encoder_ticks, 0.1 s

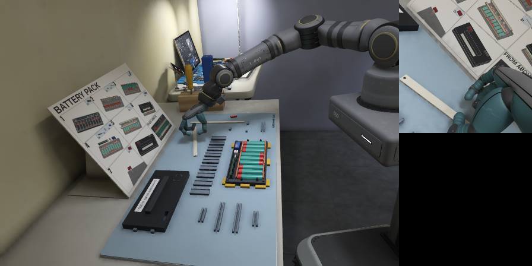R joints 68 85 71 82 97 -31 -161, 599 -155 35, 4 19 -98, 100 -4 3, 13, tips 14 21 90, 14 57 92, 5 36 63. Torso joints 535. Base. Camera 581 723 481, 0 -89 -45, -99 6 -12
2816,3017,2850,2980,3147,1691,219,13,14,21,90,14,57,92,5,36,63,535,0,0,2048

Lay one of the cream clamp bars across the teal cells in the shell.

2814,3028,2853,2968,3153,1691,198,12,14,22,90,14,57,92,6,36,63,535,0,0,2048
